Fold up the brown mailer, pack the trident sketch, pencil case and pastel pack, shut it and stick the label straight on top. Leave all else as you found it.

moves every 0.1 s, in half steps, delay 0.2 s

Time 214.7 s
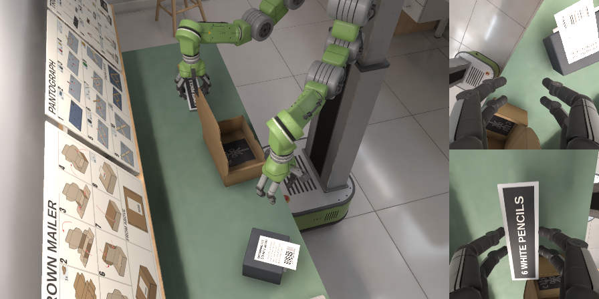C550 R474754534499600500598501520050t519463646i518529645m482531646r482465646e532715583 L535744418500600500432500426059t518537646i518463646m482463647r482537647e572698484

R601494452500490497500
R583498431500492497500r500519496
R564500413
R546502397
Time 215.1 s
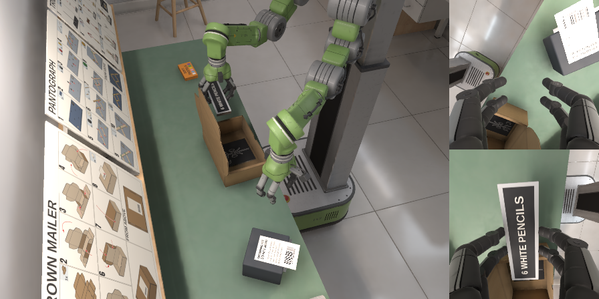C550 R497753523499600500596501529050t519463646i518530645m482531646r482465646e541716582 L535744418500600500432500426059t518537646i518463646m482463647r482537647e572698484

R534504392
R530504391498498499500
R530504391
R530502391
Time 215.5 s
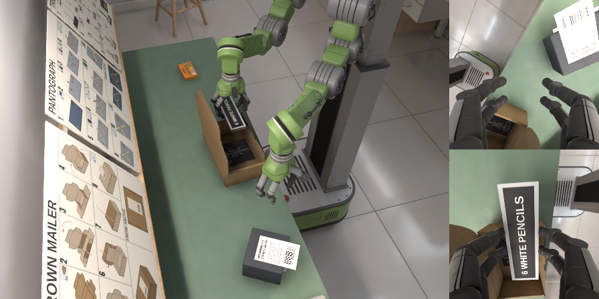C550 R504754504500600501596500529050t519463646i518530645m482531646r482465646e539713567 L535744418500600500432500426059t518537646i518463646m482463647r482537647e572698484

R529500398
R518498436
R508498475
hold
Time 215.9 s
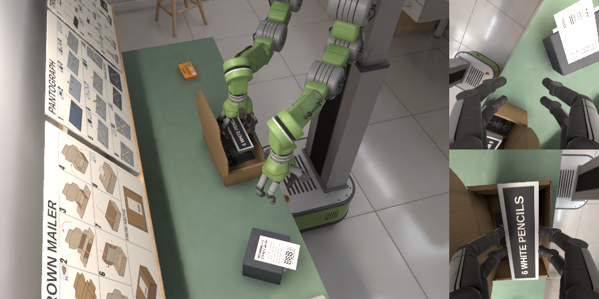C550 R509755483501600501595499530050t519463646i518530645m482531646r482465646e538705552 L535744418500600500432500426059t518537646i518463646m482463647r482537647e572698484

hold
hold
hold
R493524499
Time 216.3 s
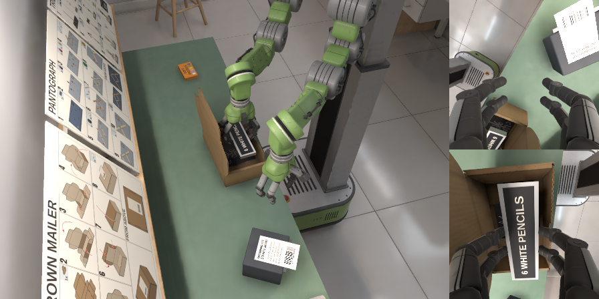C550 R510755482500600500595500530050t519463646i518530645m482531646r482465646e538706552 L535744418500600500432500426059t518537646i518463646m482463647r482537647e572698485

R488550498
R490566499
R496566502
R500562503
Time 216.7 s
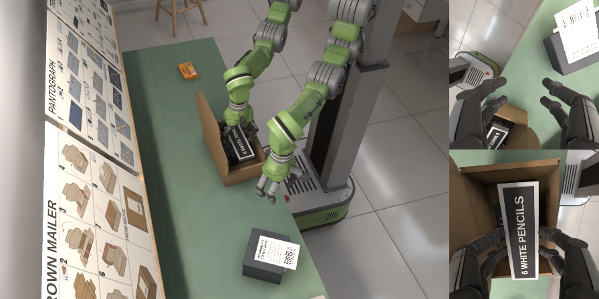C550 R508762481501600500595499530050t519463646i518530645m482531646r482465646e538707552 L535744418500600500432500426059t518537646i518463646m482463647r482537647e572698484

R502554504
R503540503
R502526501
R500512503
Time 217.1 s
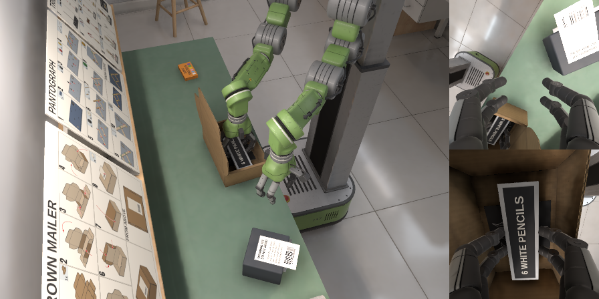C550 R508774481501600500595499530050t519463646i518530645m482531646r482465646e538709552 L535744418500600500432500426059t518537646i518463646m482463647r482537647e572698484

R500502503
hold
hold
Rt500503500i500493499m500493499r500510499
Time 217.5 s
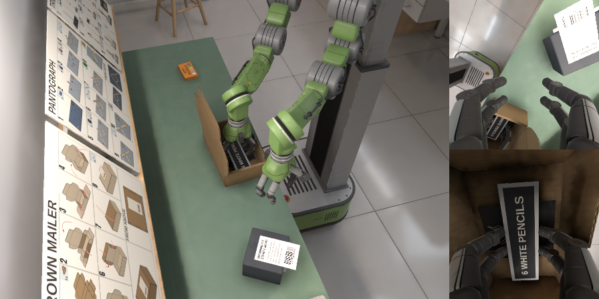C550 R508777481500600500595500530050t519463646i518530645m482531646r482465646e538709552 L535744418500600500432500426059t518537646i518463646m482463647r482537647e572698484

Rt500501500i500499500m500499500r500501500
Rt500499500i500501500m500501500r500499500
Rt500498500i500501500m500501500r500498500
Rt500497500i500502500m500502500r500498500
Rt500497500i500502500m500502500r500497500
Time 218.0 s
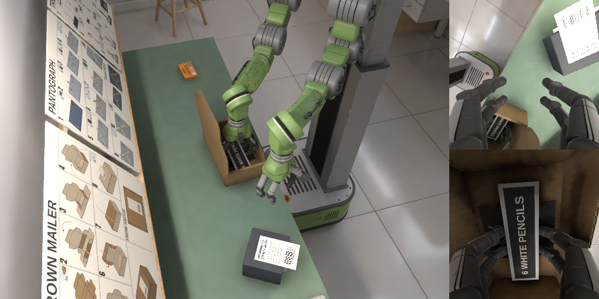C550 R508777481500600500595500530055t519461646i518532646m482533646r482463646e538709552 L535744418500600500432500426059t518537646i518463646m482463647r482537647e572698484

Rt500492500i500512500m500511500r500491500
Rt500494500i500513500m500512500r500488500
Ri500510501r500488501
Ri500505501m500505501r500492501
Ri500503501r500495501
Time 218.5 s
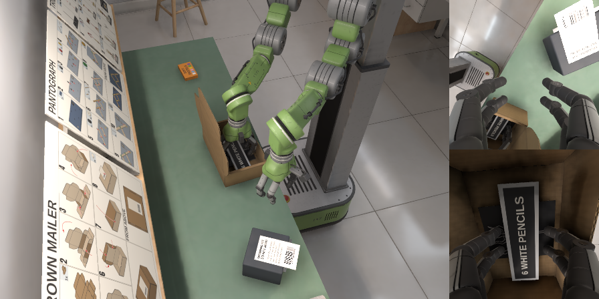C550 R508777481500600500595500530073t519454646i518544646m482544646r482453646e538709552 L535744418500600500432500426059t518537646i518463646m482463647r482537647e572698484

Ri500502500
Ri500502500
Rr500499500
R502482504r500501500
R505448504
R506416502r500504500
R506406502i500500499
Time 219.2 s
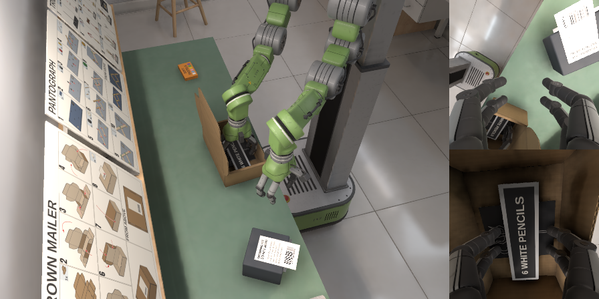C550 R508774481500600500595500530076t519454646i518546647m482546647r482450647e538709553 L535744418500600500432500426059t518537646i518463646m482463647r482537647e572698484

R502414520i500499500r500503500
R497430547
R489454577
R483474596
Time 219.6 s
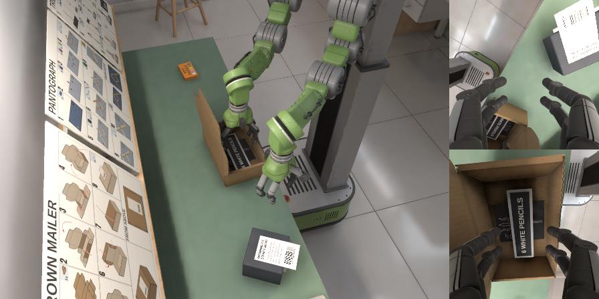C550 R508756485500600499595500530076t519454646i518546647m482546647r482453647e538708555 L535744418500600500432500426059t518537646i518463646m482463647r482537647e572698484

R480486607
R476492608
R469494607
R461498604503498500500
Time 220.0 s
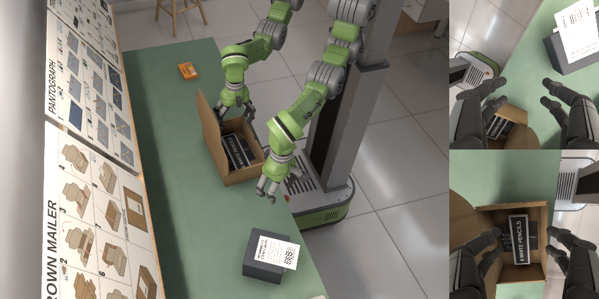C550 R504752505500600498595500530076t519454646i518546647m482546647r482454647e540714570 L535744418500600500432500426059t518537646i518463646m482463647r482537647e572698484

R454500600
R450502599503496500500
R445500598
R445502598503496500500
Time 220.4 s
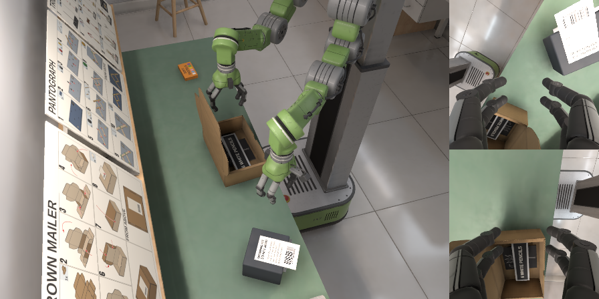C550 R495752525500600499595500531076t519454646i518546647m482546647r482454647e540715583 L535744418500600500432500426059t518537646i518463646m482463647r482537647e572698484

R447502599
R447502599
R445502598502496501500
R445502598
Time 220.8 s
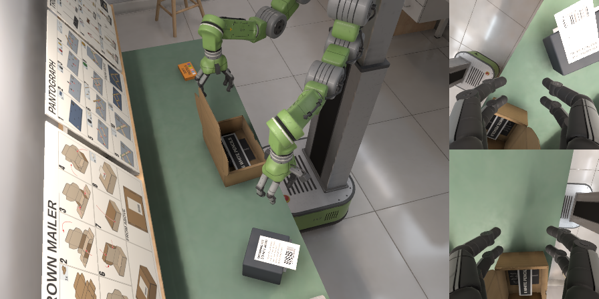C550 R484752545501600499594500533076t519454646i518546647m482546647r482454647e540715591 L535744418500600500432500426059t518537646i518463646m482463647r482537647e572698484

R448502598502496501500
R448506598
R451510597502498501500
R454516597502498501500
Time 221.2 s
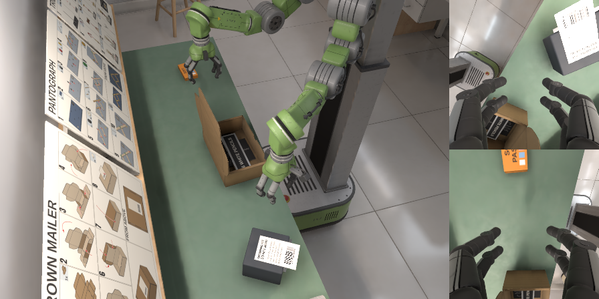C550 R472753564500600499593500536076t519454646i518546647m482546647r482454647e538714598 L535744418500600500432500426059t518537646i518463646m482463647r482537647e572698484

R457520600502496501500
R458524598
R458526598
R459528597502498501500
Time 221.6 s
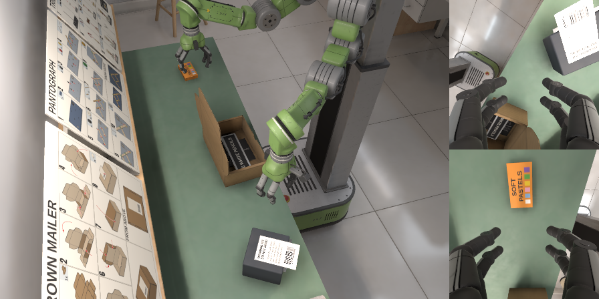C550 R464756582501600499593500538076t519454646i518546647m482546647r482454647e535715603 L535744418500600500432500426059t518537646i518463646m482463647r482537647e572698484

R471522577
R486510541
hold
R502498501
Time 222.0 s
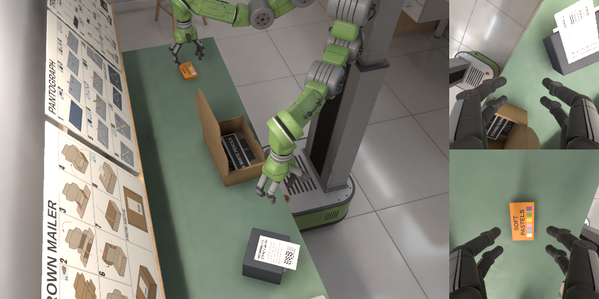C550 R457761599501600500592500538076t519454646i518546647m482546647r482454647e531716607 L535744418500600500432500426059t518537646i518463646m482463647r482537647e572698484

hold
hold
R500532500t500498501i500503500m500502500r500498500
R497564500
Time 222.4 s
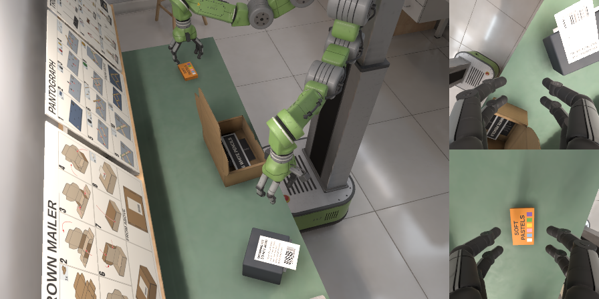C550 R457761599500600500592500539076t519454646i518546647m482546647r482454647e531716607 L535744418500600500432500426059t518537646i518463646m482463647r482537647e572698484

R499574502t500499500
R499562502
R502548501
R504532501
